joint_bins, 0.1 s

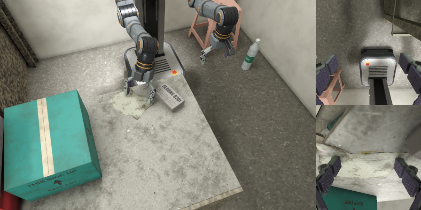R joints 38 -1 73 -19 -92 42, 658 -283 789, 30 -31 -90, 71 70 -1, 97. L joints 45 -16 70 -13 -115 6, 596 96 829, 0 0 -100, 0 -100 0, 106. Torso joints 606. Camera 1212 -388 1590, -52 18 -84, 32 95 1

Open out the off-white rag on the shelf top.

129 127 126 125 128 131 231 128 128 128 128 128 128 255 128
